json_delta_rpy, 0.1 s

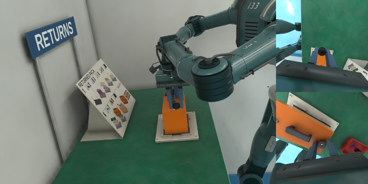R 413 -161 128, 1 -1 -100, 66 -75 1, 33. L 397 119 196, 0 -1 -100, 100 -8 0, 25. Base. Camera 366 1053 593, 16 -93 -34, -98 -11 -15

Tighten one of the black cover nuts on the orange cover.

{"left": {"grip": 0.13}}
